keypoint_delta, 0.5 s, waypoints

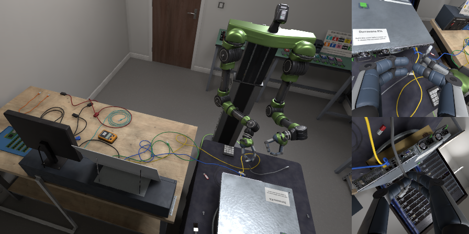R 595 1112 757, 14 34 -93, 87 -49 -4, 0, tips 0 -8 146, 12 4 147, -12 6 147. L 692 1037 760, -57 60 -57, -78 -19 59, 7, tips 0 12 130, 12 -12 131, -12 -12 131. Base. Camera 2107, 6 70 71, 100 -8 0

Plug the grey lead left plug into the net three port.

R400492523585537544576526544t500523487i500482490m500483491 L386528452548539499542545528t500491498i500508498m500508498 B500500500
